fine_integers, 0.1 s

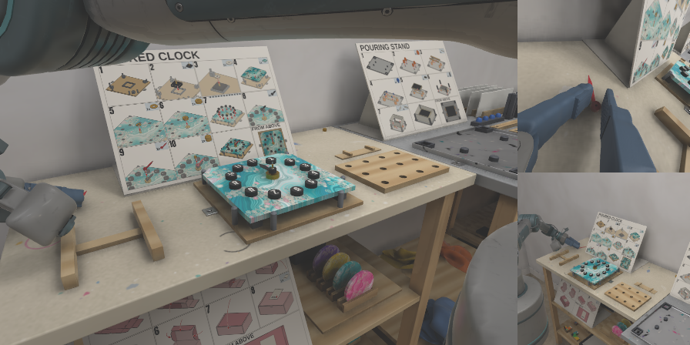R 777 34 7, 19 -85 -50, -95 -29 12, 19. Base. Camera 175 236 280, 57 -72 -39, -79 -62 -2
77682,3437,711,18542,-12799,9598,1929,0,0,0

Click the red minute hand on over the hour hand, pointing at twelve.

77686,3513,484,18584,-12772,9564,2053,-1,-2,0
